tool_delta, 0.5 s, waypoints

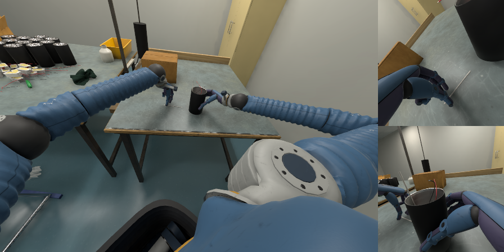R 117 434 655, -82 57 5, -5 -15 99, 92, tips 15 -15 141, 23 93 142, 6 90 142, -11 85 137. L -80 477 677, 1 100 -3, -25 -3 -97, 21, tips 15 -24 144, 24 -60 142, 7 -60 142, -9 -31 71. Camera 504, 8 70 71, 99 -12 0

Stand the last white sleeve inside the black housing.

R500500500500500500486t500504501i500496500m500499500r500500500 L499500514500500500501t500501500i500500500m500500500r500500500
